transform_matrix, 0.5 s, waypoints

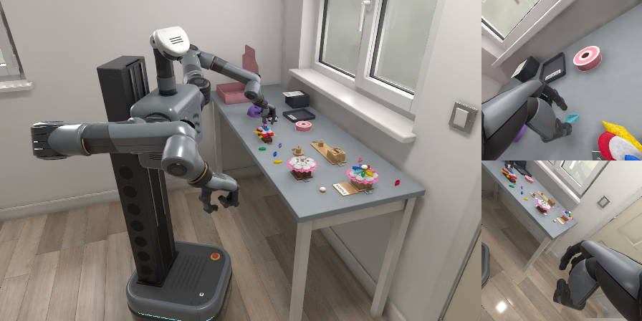R 343 -405 203, -1 0 -100, 74 67 -1, 8, tips 17 29 108, 25 63 109, 6 44 75, -13 40 67. L 342 581 34, 0 0 -100, -59 -81 0, 14, tips 17 -25 123, 25 -67 125, 6 -44 75, -13 -40 67. Base. Camera 546 -1100 757, -18 85 -49, 98 20 -1
right matrix: -0.673 0.739 -0.007 0.343 0.739 0.673 0.000 -0.405 0.004 -0.005 -1.000 0.203; gripper: 0.008; thumb: 0.017 0.029 0.108; index: 0.025 0.063 0.109; middle: 0.006 0.044 0.075; ring: -0.013 0.040 0.067
left matrix: 0.811 -0.585 -0.002 0.342 -0.585 -0.811 -0.004 0.581 0.001 0.004 -1.000 0.034; gripper: 0.014; thumb: 0.017 -0.025 0.123; index: 0.025 -0.067 0.125; middle: 0.006 -0.044 0.075; ring: -0.013 -0.040 0.067
base: 0.000 0.000 0.000

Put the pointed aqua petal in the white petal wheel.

right matrix: -0.673 0.739 -0.007 0.343 0.739 0.673 -0.001 -0.405 0.004 -0.005 -1.000 0.203; index: 0.026 0.063 0.109; ring: -0.013 0.040 0.066
left matrix: 0.790 -0.613 -0.002 0.342 -0.613 -0.790 -0.004 0.584 0.001 0.005 -1.000 0.022; index: 0.026 -0.067 0.124; middle: 0.006 -0.044 0.074; ring: -0.013 -0.040 0.066
